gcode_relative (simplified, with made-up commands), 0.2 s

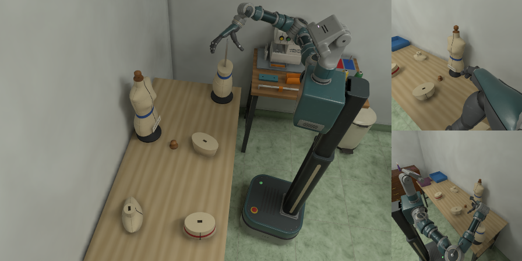R 493 -201 1213, -26 51 -82, 89 46 0, 96, tips 16 -29 113, 21 121 114, 4 122 115, -13 123 111, -30 123 86. Base. Camera 220 1030 2113, 21 -59 -78, -94 -34 0

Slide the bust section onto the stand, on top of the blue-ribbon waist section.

G91 G1 X-11.2 Y41.3 Z-22.6 A-0.2 B0.0 C1.1 S96.0
M100 (little) 0.8 -1.7 3.2
